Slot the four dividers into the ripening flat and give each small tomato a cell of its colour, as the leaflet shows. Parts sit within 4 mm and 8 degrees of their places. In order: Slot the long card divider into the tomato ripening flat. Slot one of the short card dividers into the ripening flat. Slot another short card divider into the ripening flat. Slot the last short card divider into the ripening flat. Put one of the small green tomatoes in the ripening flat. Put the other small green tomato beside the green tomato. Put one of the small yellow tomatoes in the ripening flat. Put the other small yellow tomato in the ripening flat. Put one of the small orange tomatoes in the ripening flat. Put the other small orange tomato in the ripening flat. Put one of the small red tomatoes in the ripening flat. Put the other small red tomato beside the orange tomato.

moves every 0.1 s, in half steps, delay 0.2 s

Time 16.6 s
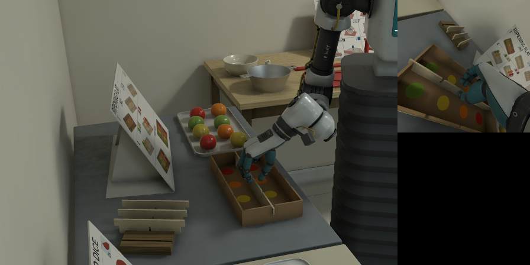C524 R535666550486599510402488482017t515531624i523563625m506563625r490541566l479539559e589640624

R449490458508468504500
R443496453508464504500
R440498452508462504500
R442496451508462504500
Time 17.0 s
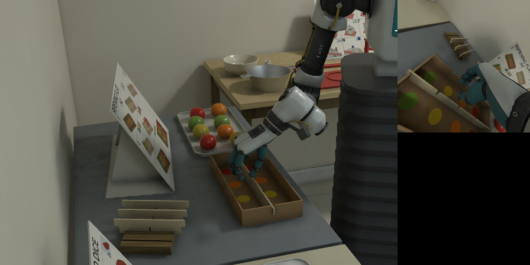C524 R526663543482598511408488462018t515530624i523564625m506564625r490540566l479539559e574637622

R443496453508462504500
R443496453508462504500
R441498454508464504500
R440498452506462505500
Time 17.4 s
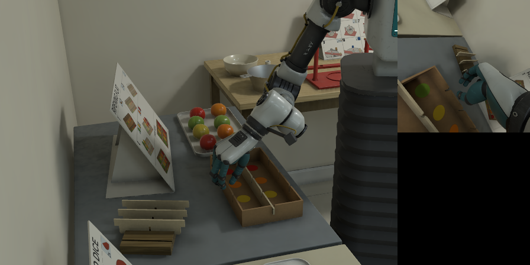C524 R513663533477596512422489438018t515530624i523564626m506564625r490540566l479539559e559631619

R441498454506462505500
R441496454508462504500
R441496454508462504500
R443496453506462505500
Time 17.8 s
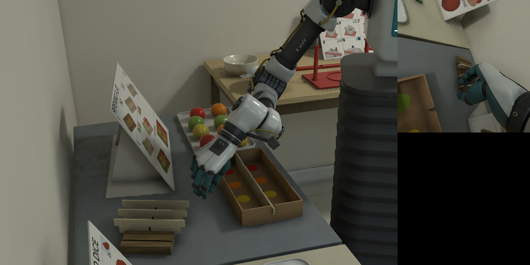C524 R500663523471595511442491419018t515530624i523564626m506564625r490540566l479539559e549626614

R441498454506462505500
R441498454508462504500
R444496457508464504500
R448496459506466505500
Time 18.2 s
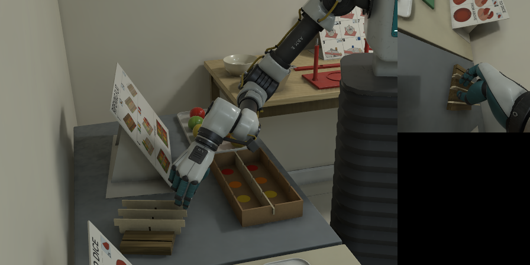C524 R487663513465594508466495406018t515530624i523564626m506564625r490540566l479539559e543622603

R460496470505474504500
R475496479502482503500
R490496490501490502500
R498496497
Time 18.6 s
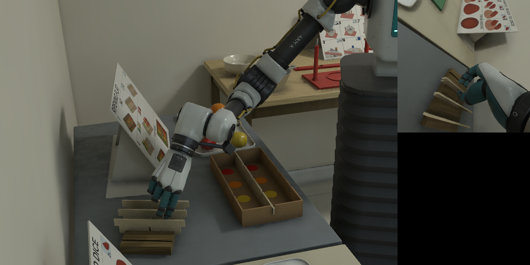C524 R477663505462592505487500401018t515530624i523564626m506564625r490540566l479539559e541619593

hold
hold
R502506503
R504516505
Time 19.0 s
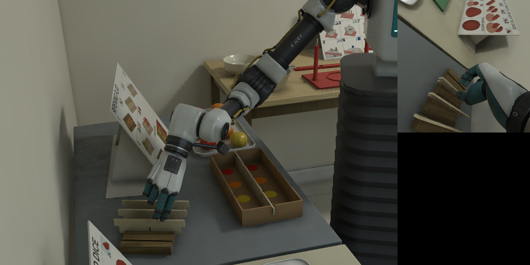C524 R476663504462592504490500400018t515530624i523564626m506564625r490540566l479539559e541619592

R504528505501500502500
R502532503t500505500i500495500m500495500
R503528500
R503516500t500505500i500494500m500495500
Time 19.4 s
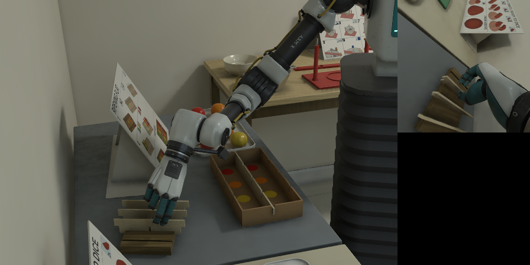C524 R476669505461592504490500400017t515531624i523563626m506563625r490540566l479539559e543620591

R503506500t500505500i500494500m500495500
Rt500505500i500494500m500495500
Rt500505500i500494500m500495500
Ri500495500m500495500
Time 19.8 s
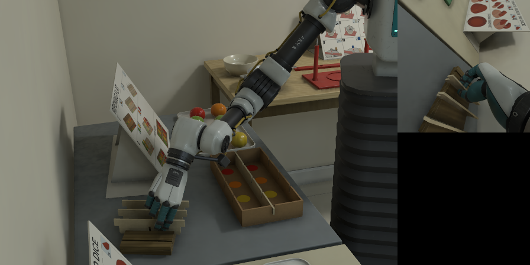C524 R476671505461592504490500400003t515537625i524555626m506556626r490540566l479539559e544621590

Rt500505498i499497498m500498498
Rt501510496i499496497m500497497r500500498l500500498
Rt501513495i498495497m499497497r500500497
Rr500500497l501500497
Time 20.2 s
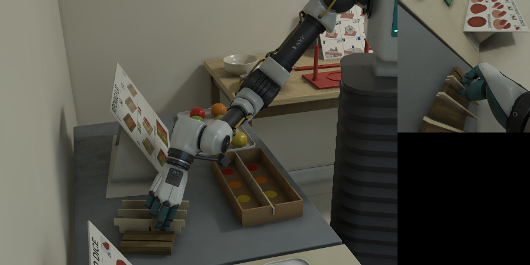C524 R476671505461592504490500400000t515538625i524553626m507554625r490540565l479539559e544621590

Rm499495498r500500497
R503494500i499493498r500500497l501501498
R503490500r500500497l500500498
R501480502
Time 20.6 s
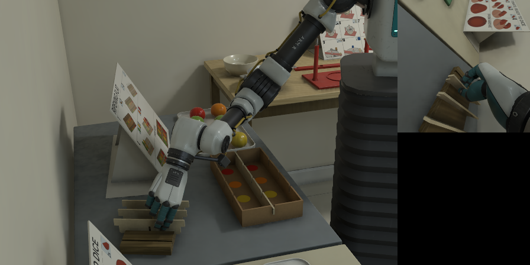C524 R476671505461592504490500400000t515539624i523554626m506554625r490540562l479540556e544621590

R501468502r500501497l500500498
R505456504
R512448506
R527454513500498500500r500501498l500501498
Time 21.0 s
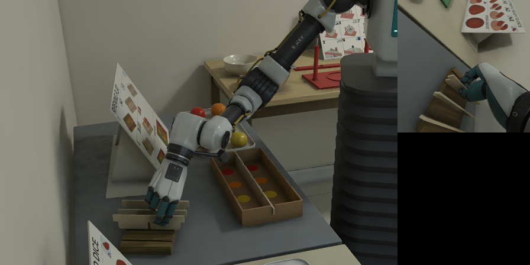C524 R476666505461592504490500400000t515539624i524553626m506554625r490541558l479540553e542620592

R547464523497494500500
R570480535497490500500
R585490542497488500500r499501499l500501499
R596496546497488500500
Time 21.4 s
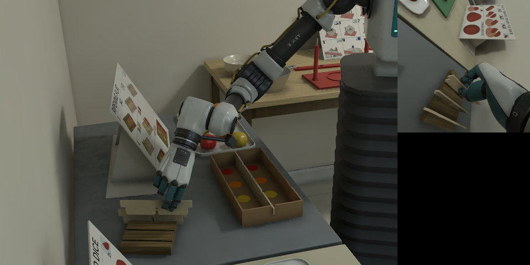C524 R485659509460592501494499400000t515539624i524553626m506554625r490541557l478541551e539618604

R599498547496488498500
R600498545496486498500
R600498545497486500500
R599498547499488498500
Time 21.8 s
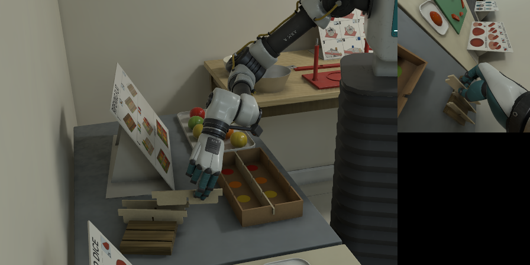C524 R504659519461592495503496400000t515539624i524553626m506554625r490542556l478542551e536611623

R599498547499488498500
R598498545497486500500
R598500545496486498500
R596500543496486498500
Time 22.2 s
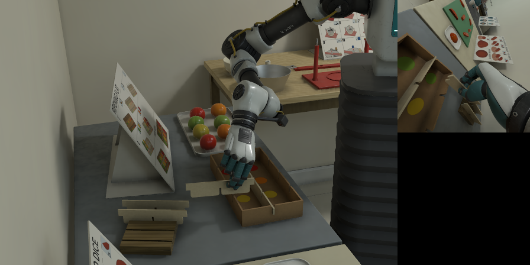C524 R524658529461592490512494401000t515539624i524553626m506554625r490542556l478542551e535602636

R592500541499488498500
R579500534499490498500
R558498522499492498500
R533500511500496500500
